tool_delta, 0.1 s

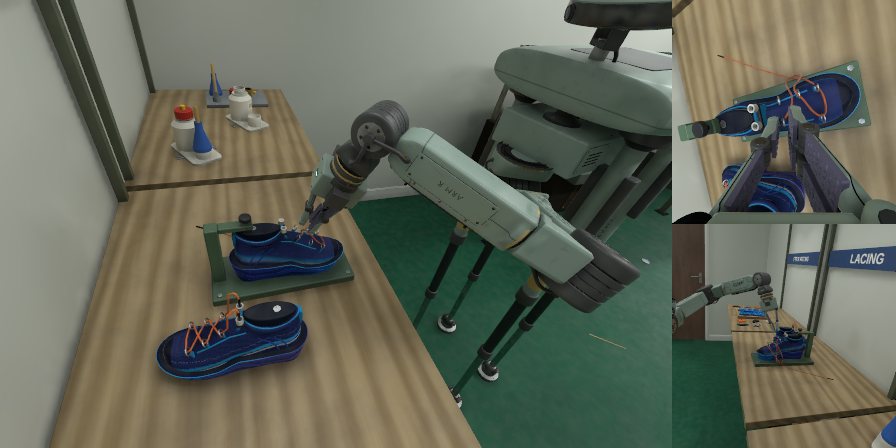R -11 408 503, -39 90 21, 92 38 7, 9. Base. Camera 577, 6 64 77, 100 -10 0

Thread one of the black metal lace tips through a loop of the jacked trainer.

R495500498489490468501 B500500500
